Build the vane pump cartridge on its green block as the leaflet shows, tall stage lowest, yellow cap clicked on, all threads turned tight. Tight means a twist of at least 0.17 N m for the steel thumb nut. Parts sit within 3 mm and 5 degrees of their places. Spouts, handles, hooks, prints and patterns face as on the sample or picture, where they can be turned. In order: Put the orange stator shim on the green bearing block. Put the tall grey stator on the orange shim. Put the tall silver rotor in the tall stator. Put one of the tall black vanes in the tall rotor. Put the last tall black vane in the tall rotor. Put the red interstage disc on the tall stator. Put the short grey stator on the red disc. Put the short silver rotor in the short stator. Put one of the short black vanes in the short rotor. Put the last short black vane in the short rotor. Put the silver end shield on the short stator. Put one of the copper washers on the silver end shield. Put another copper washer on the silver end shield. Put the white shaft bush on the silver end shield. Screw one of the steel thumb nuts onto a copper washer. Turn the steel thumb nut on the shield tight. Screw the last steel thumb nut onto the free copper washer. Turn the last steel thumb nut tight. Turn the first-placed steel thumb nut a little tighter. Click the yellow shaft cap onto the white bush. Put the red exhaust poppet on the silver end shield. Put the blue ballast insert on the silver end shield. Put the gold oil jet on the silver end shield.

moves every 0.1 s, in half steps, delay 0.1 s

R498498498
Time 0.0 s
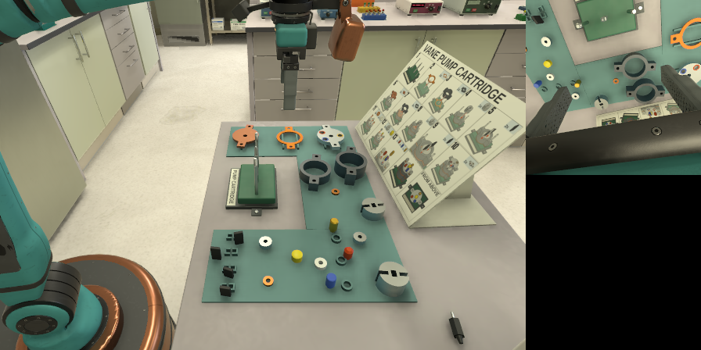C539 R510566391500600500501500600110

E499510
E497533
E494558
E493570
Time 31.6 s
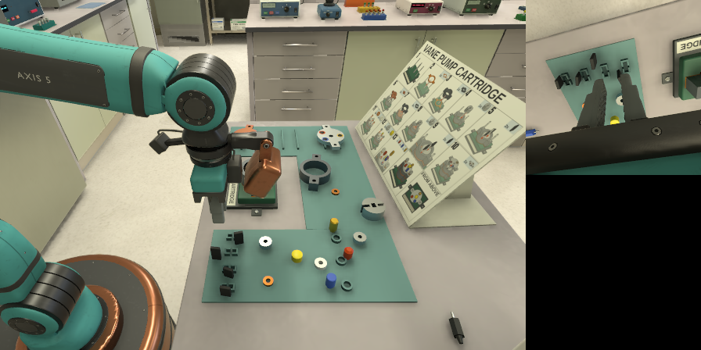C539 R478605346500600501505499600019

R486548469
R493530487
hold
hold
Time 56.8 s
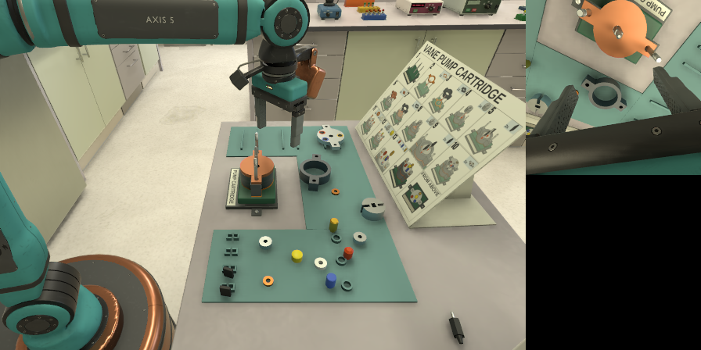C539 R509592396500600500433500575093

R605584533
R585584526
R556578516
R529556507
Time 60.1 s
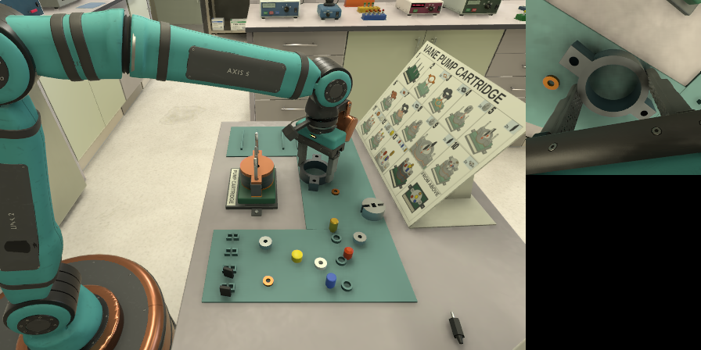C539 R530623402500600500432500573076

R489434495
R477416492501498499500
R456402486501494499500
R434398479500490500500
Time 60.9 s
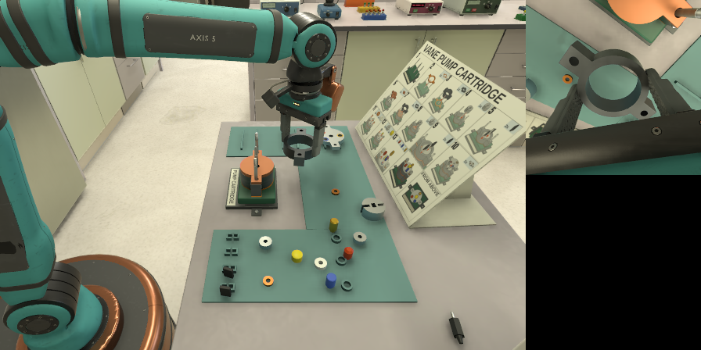C539 R518600399500600500427500568076

R392430465500484500500
R392450466500486500500
R416482473500488500500
R446510483
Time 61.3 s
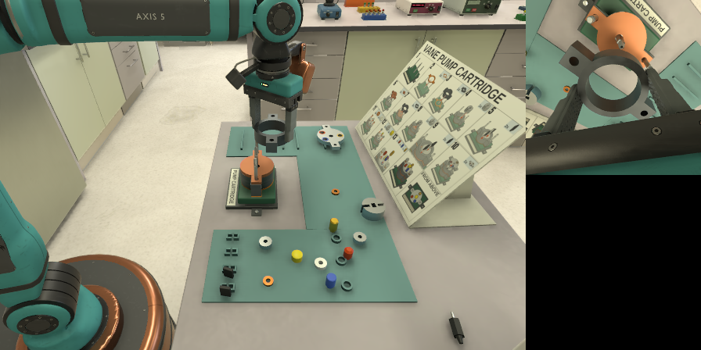C539 R501589393500600500421500562076

R476520491
hold
hold
hold
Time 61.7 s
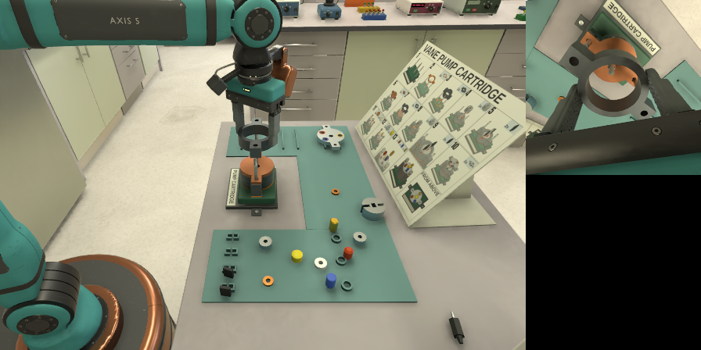C539 R495591391500600500419500559076

R497494500
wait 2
R497502500
R497508500
R497516500
R499522498
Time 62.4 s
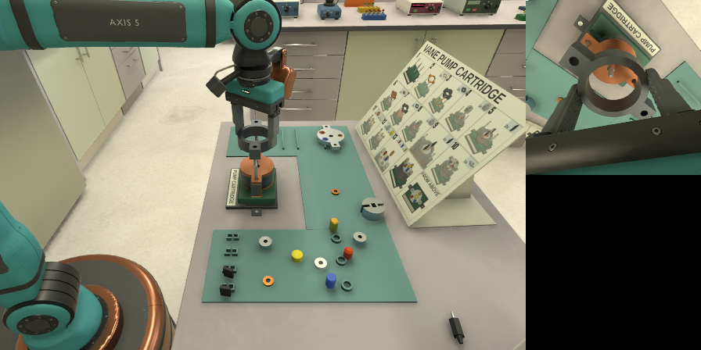C539 R494592391500600500419500559076

R499538498
R499554498
R497560500
R497556500
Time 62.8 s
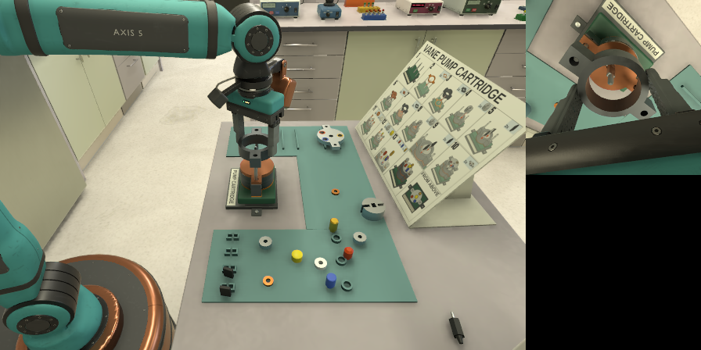C539 R494598391500600500419500559076

R497536500
hold
hold
hold
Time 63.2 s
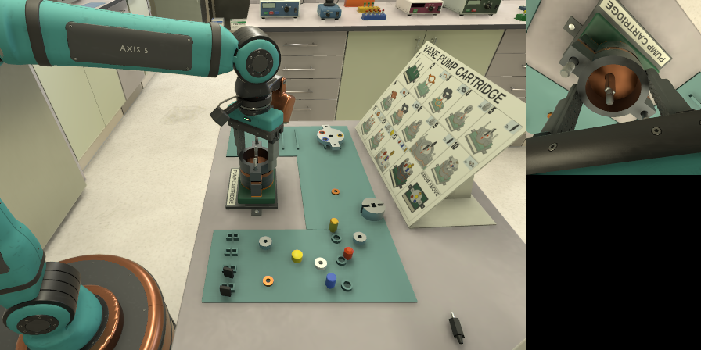C539 R494606391500600500419500559076

hold
R499498498500500500510
hold
hold
hold
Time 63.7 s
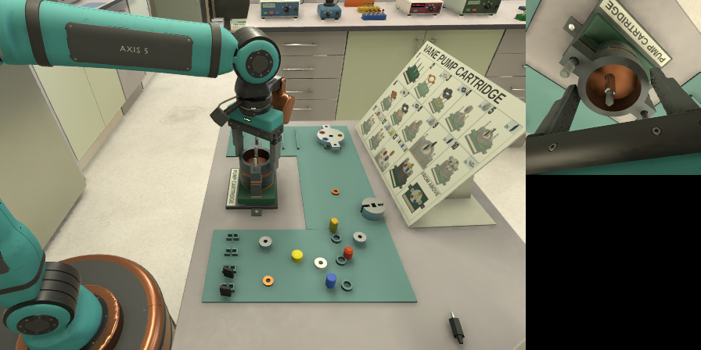C539 R494606391500600500419500559086

R497488500
R497468500
R499440498
R499412498
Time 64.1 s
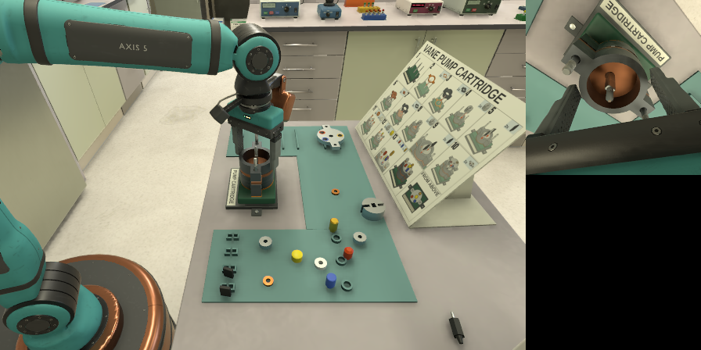C539 R494604391500600500419500559086

R520414490500500500476
R555436480
R590474467
R614508459
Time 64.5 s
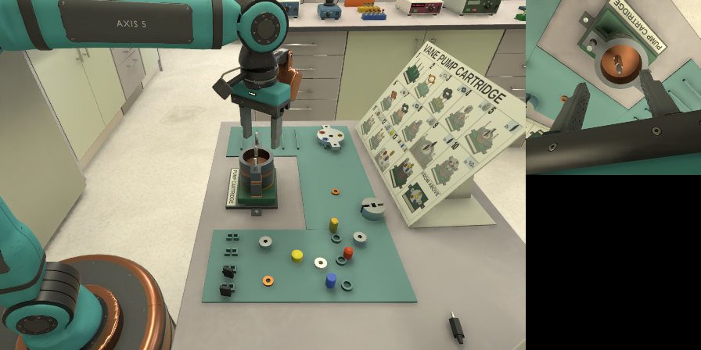C539 R499591390500600500419500559062

R623528455
R626538452
R626542452
R627544454
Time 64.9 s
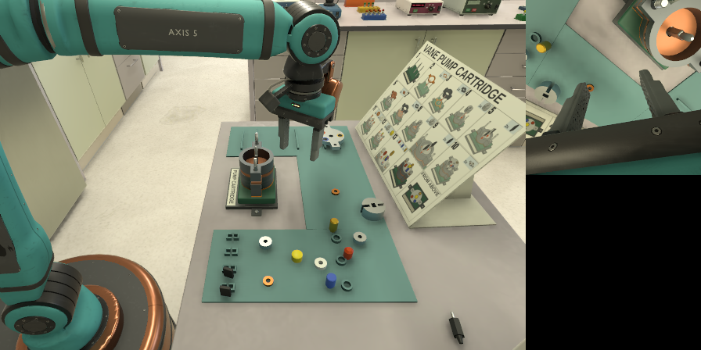C539 R519596383500600500419499559062

R627544454
R627546454
R624546453
R621548456
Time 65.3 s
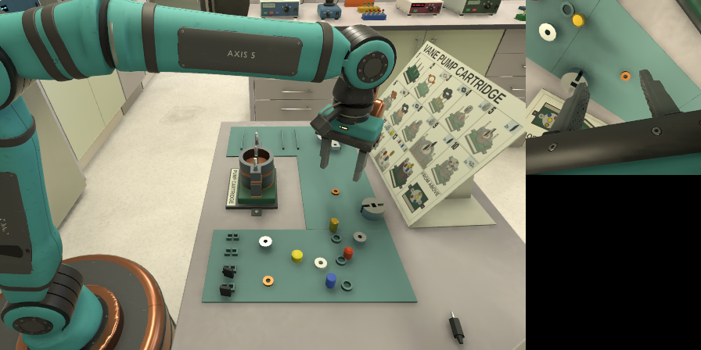C539 R540603375500600500419499559062

R600552461
R568554475
R534544485
R511526495
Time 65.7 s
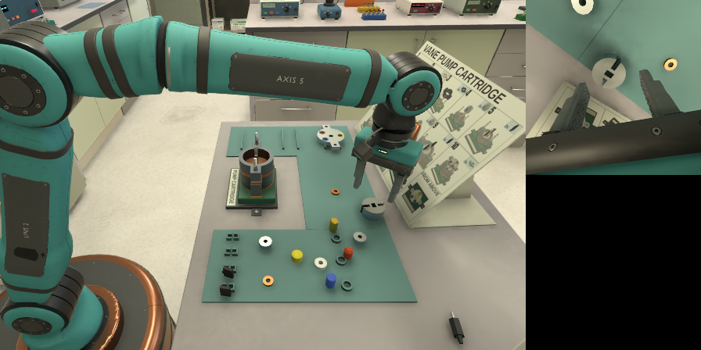C539 R556612370500600500419499559062

hold
hold
hold
hold
hold
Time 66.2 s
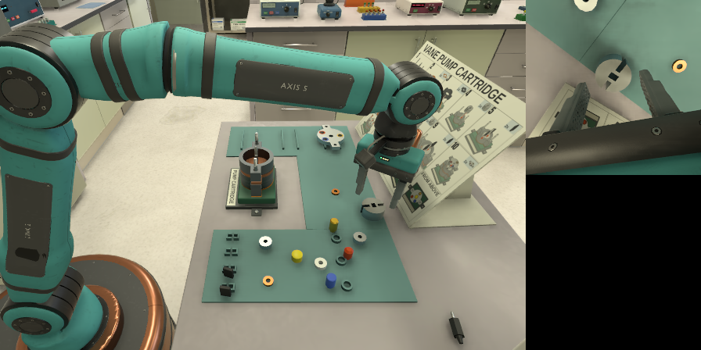C539 R557615369500600500419500559062

hold
hold
R498498501
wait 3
R499508498500502500500
R499518498
R499526498
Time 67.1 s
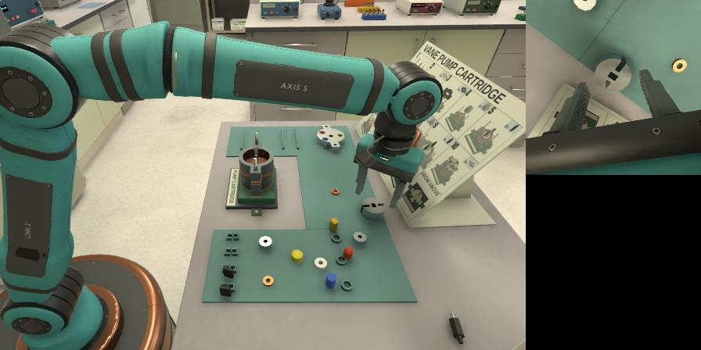C539 R557615369500600500420500559062

R497528500
R497520500
R497512500
hold
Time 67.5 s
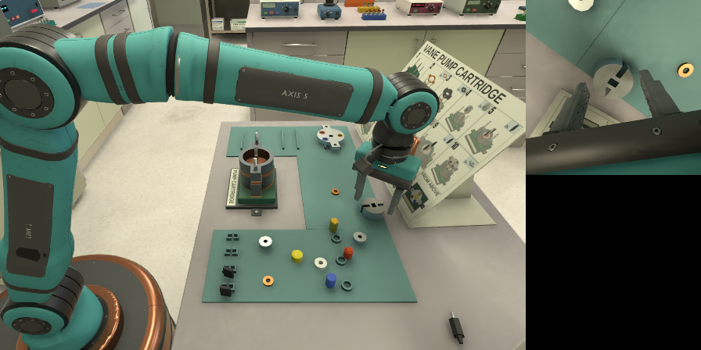C539 R557620369500600500420500560062

hold
R499498498500500500480
hold
hold
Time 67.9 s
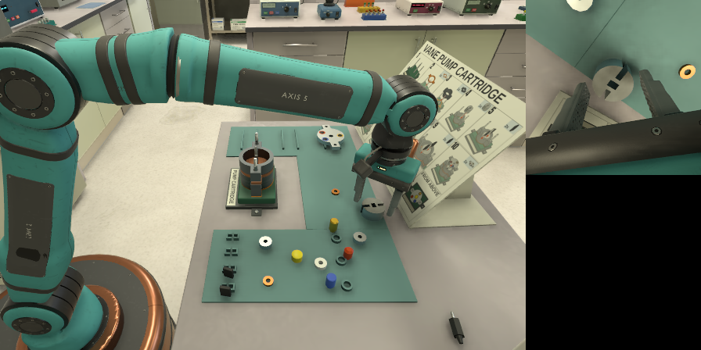C539 R557621369500600500420500560053

hold
hold
R498496501500500500492
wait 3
R497476500
R493454500
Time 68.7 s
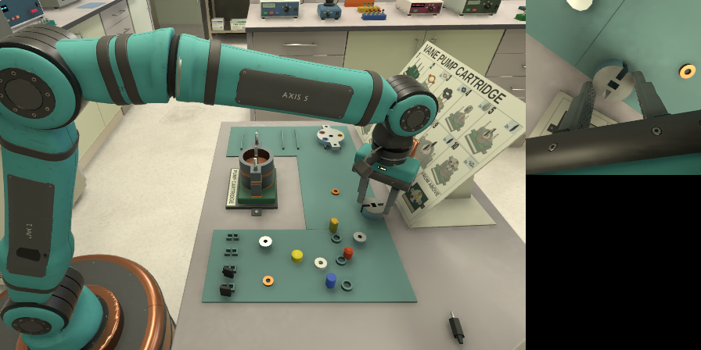C539 R557620369500600500420500560047

R475430506
R451418514500502500500
R418418527500504500500
R391426534500506500500
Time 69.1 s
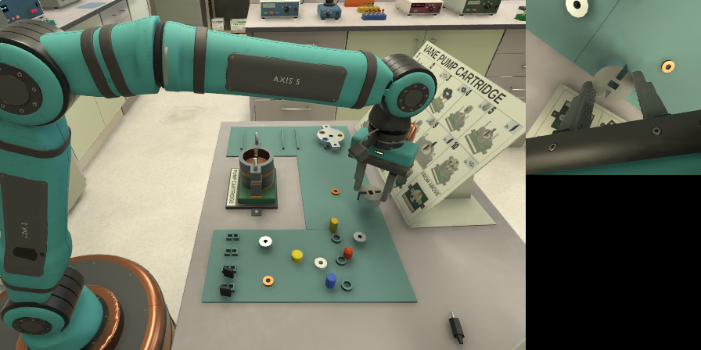C539 R553610371500600500420500560047

R373434541500506500500
R367438544500506500500
R367440544500506500500
R367440542500506500500
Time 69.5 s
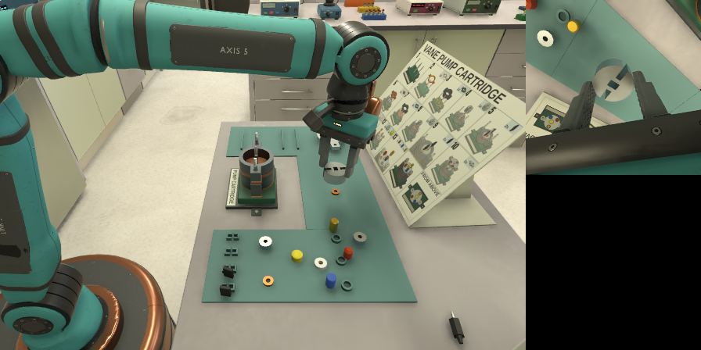C539 R533600378500600500422500563047

R366440542500506500500
R365440541501506502500
R366440543501506502500
R372446541501506502500
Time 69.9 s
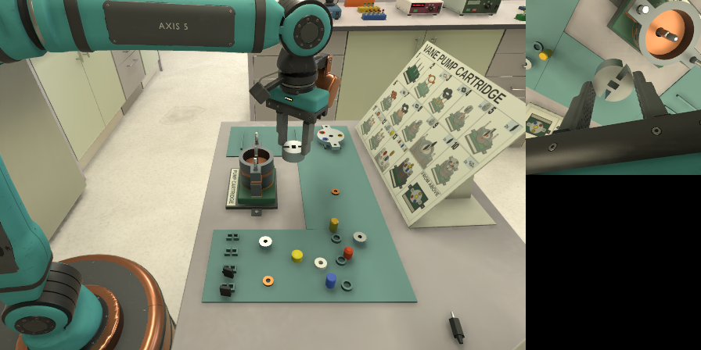C539 R511591385500600500424500565047

R397470534
R429498523
R463510512
R483508505
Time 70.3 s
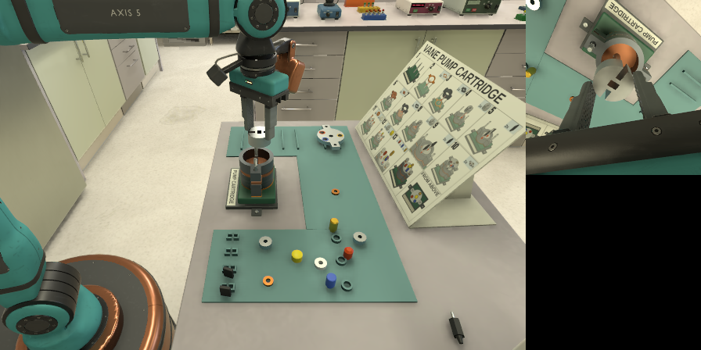C539 R496587390500600500426500567047

R493500501500502500500
hold
hold
hold
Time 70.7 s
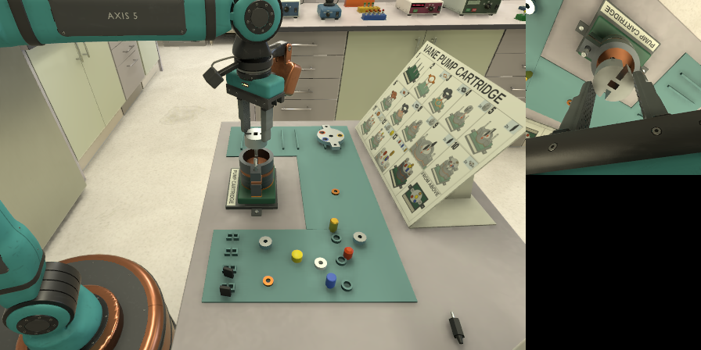C539 R494588390500600500426500568047

R499502499
R497508497
R497512497
R499516499
R497524500
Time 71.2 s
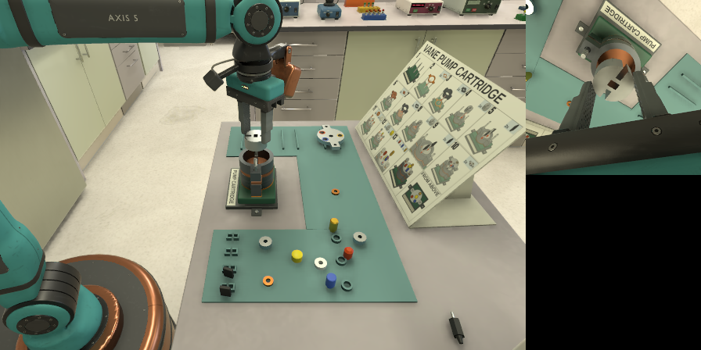C539 R494589390500600500426500568047

R497534500
R497536500
R499536499
R499538499
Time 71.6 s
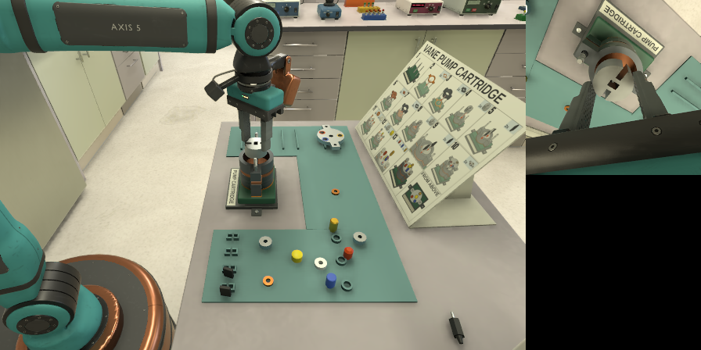C539 R494595390500600500426500568047

R499536499
R497526500
R497512500
hold
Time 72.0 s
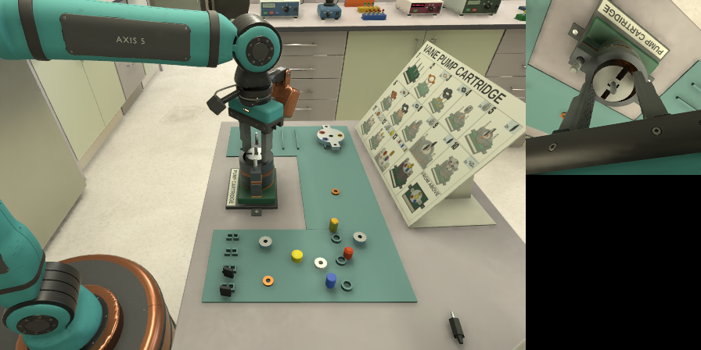C539 R494601390500600500426500568047

hold
hold
R499498499500500500510
R499498499500500500509
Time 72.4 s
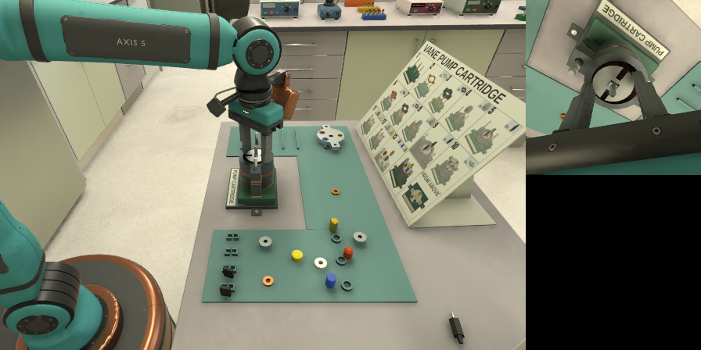C539 R494602390500600500426500568050

hold
hold
R499488499
R499470499
R498448491501504499500
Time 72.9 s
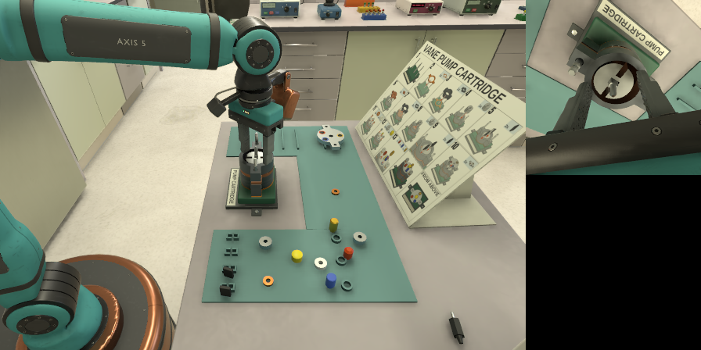C539 R494602390500600500426500568056

R494426479501508499500
R489430453500518500463
R483454425500528500500
R479484400500538500500
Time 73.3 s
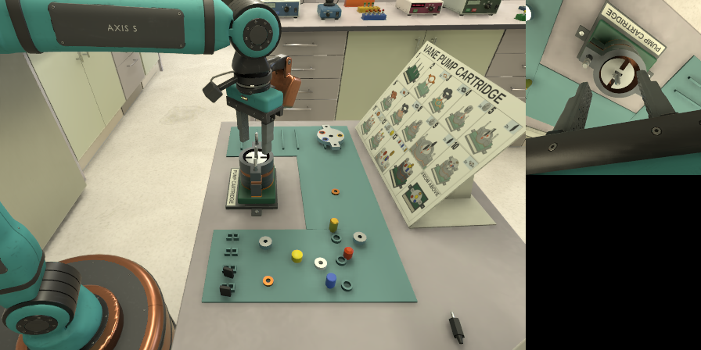C539 R494592387500600500429500571047

R477504386500544500500
R477518383498546499500
R477528385498548499500
R476534386497548501500
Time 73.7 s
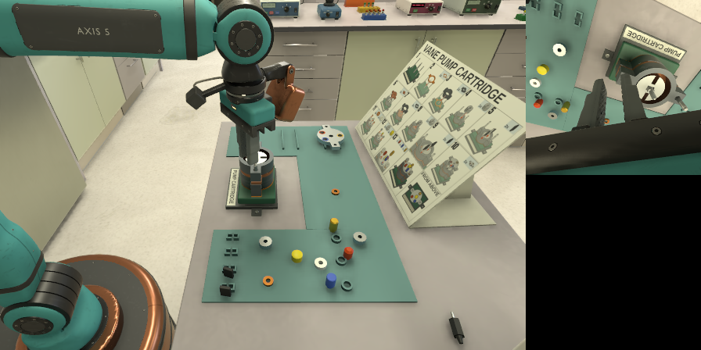C539 R491591371500600501447499585019

R477538386497548501500
R477542385498546499500
R476542385500546500500
R477542387500546500500
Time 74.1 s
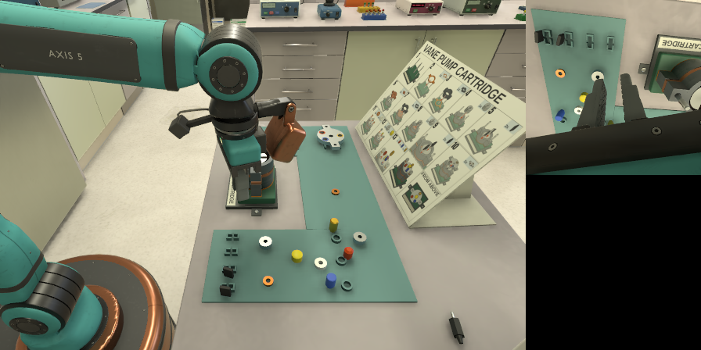C539 R487597352500600500472500596019

R478544386498546500500
R479546389498546500500
R477548394498544500500
R480552411498538500500
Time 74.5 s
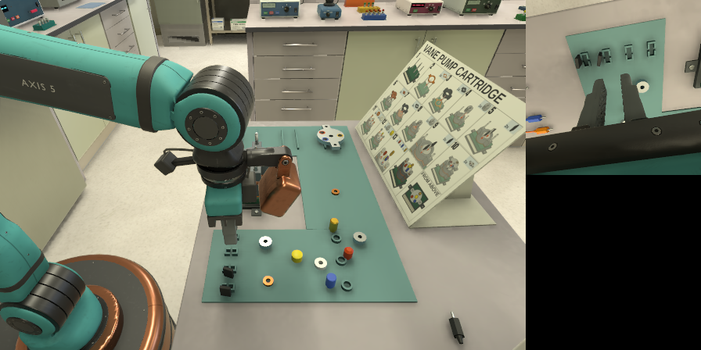C539 R484605334500600501498499600019

R488554440498524500500
R493546469498514500500
hold
hold
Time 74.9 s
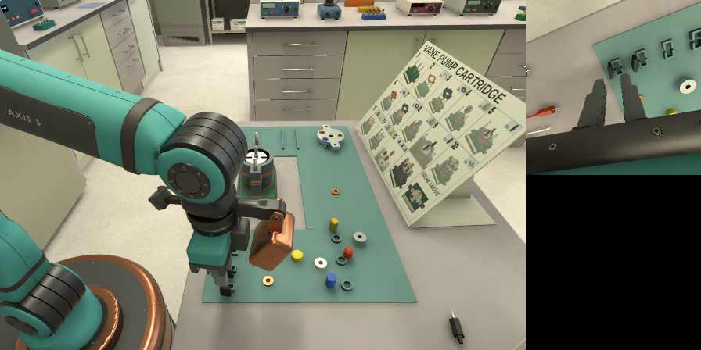C539 R482613322500600501514499599019

hold
hold
R498510500
R498520500500502500500
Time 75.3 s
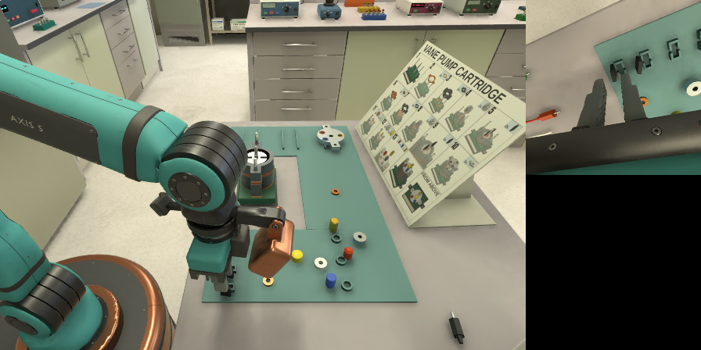C539 R482615321500600500516500599019

R498528500
R498528500
R498522500
hold
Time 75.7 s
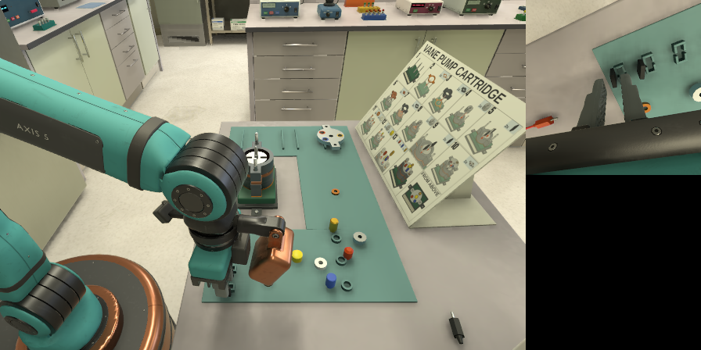C539 R482619321500600500516500599019

hold
hold
R498498500500500500481
hold
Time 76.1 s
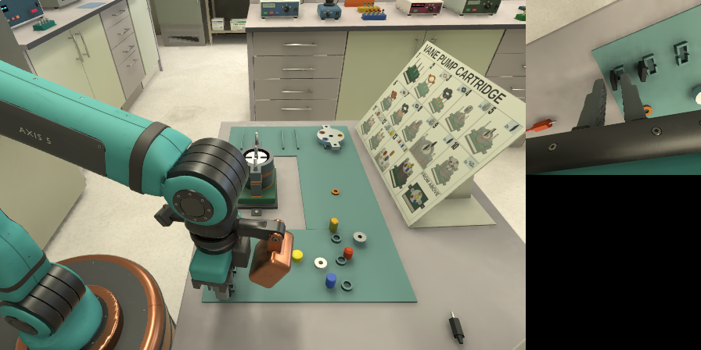C539 R482620321500600500516500599019

hold
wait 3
R498480500
R499458504
R503436518
